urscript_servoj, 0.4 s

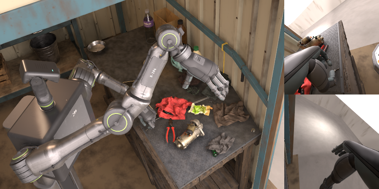R joints 118 1 38 12 -115 31, 703 97 842, 0 0 -100, 100 0 0, 114, tips 18 -13 147, 25 124 148, 5 125 149, -15 125 145, -33 123 122. L joints -39 49 112 62 -34 -29, 248 507 23, -1 0 -100, -92 39 0, 8, tips 21 -37 128, 21 -74 130, 8 -52 88, -12 -48 79, -25 -46 71. Torso joints 865. Camera 902 -801 1727, -32 64 -70, 94 33 -13
servoj([2.0654, 0.0253, 0.6692, 0.2023, -2.0002, 0.5447]) # right
rq_move(0) # right
set_thumb([0.018, -0.013, 0.147]) # right
set_index([0.025, 0.124, 0.148]) # right
set_middle([0.005, 0.125, 0.149]) # right
set_ring([-0.015, 0.125, 0.145]) # right
set_little([-0.033, 0.123, 0.122]) # right
servoj([-0.6764, 0.8629, 1.9578, 1.0890, -0.5877, -0.5030]) # left
rq_move(238) # left
set_thumb([0.021, -0.037, 0.128]) # left
set_index([0.021, -0.074, 0.130]) # left
set_middle([0.008, -0.052, 0.088]) # left
set_ring([-0.012, -0.048, 0.079]) # left
set_little([-0.025, -0.046, 0.071]) # left
set_torso([0.865])

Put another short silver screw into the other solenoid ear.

servoj([-0.6758, 0.8530, 1.9471, 1.0953, -0.5821, -0.5251]) # left
rq_move(237) # left
set_ring([-0.012, -0.048, 0.078]) # left
